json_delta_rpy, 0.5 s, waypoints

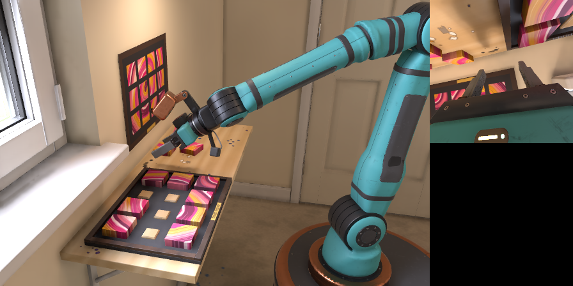R 649 40 915, 79 -18 -59, 23 97 0, 72. Camera 495 991 1372, 1 -91 -42, -100 -1 0

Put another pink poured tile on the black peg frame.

{"arm": {"position": {"x": 6.5, "y": -114.5, "z": -24.5}, "rotation": {"roll": -0.5, "pitch": -0.2, "yaw": -1.0}}}
